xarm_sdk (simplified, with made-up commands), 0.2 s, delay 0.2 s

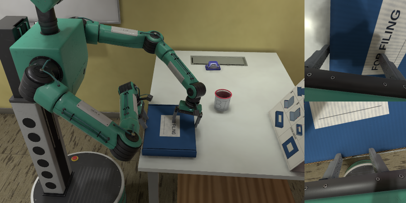R 439 19 58, 38 0 -93, 0 -100 0, 60. L 642 48 40, -22 0 -98, -98 -1 22, 110. Base. Camera 590 -1124 1030, -8 80 -59, 100 8 -2
right.set_servo_cartesian([439.1, 19.5, 58.1, -179.8, -22.2, 0.2])
right.set_gripper_position(462)
left.set_servo_cartesian([642.0, 48.1, 40.1, 167.2, -0.2, -89.6])
left.set_gripper_position(849)
base.move(0.0, 0.0, 0.0)

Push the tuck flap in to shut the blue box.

right.set_servo_cartesian([424.8, 11.1, 78.8, -179.8, -22.2, 0.2])
left.set_servo_cartesian([645.6, 52.4, 66.2, 167.7, -0.1, -89.7])
left.set_gripper_position(847)
base.move(-0.1, 0.0, 0.0)
